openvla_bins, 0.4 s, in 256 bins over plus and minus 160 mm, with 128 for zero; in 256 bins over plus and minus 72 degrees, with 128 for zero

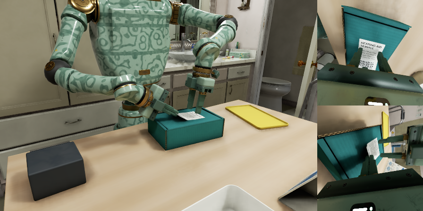R 56 25 760, 77 38 51, 48 -88 -6, 0. L 132 9 790, -16 95 26, 43 30 -85, 44. Base. Camera 372, 0 -94 -33

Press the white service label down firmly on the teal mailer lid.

128 128 128 128 128 128 0 126 138 131 128 127 128 102 128 128 128
